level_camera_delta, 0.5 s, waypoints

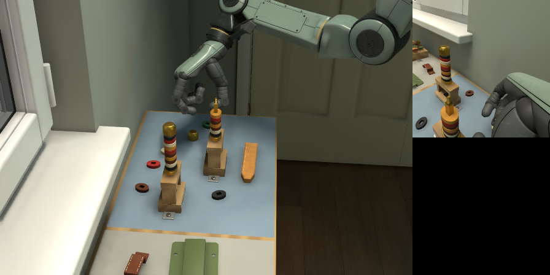R -8 699 1182, 15 89 -43, -95 1 -31, 16, tips 22 31 129, 23 82 130, 8 52 89, -13 48 80. Camera 813, 0 54 84, 100 0 0

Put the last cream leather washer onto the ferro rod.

R428568529536445525501t500500500i500500500m500500500r500500500
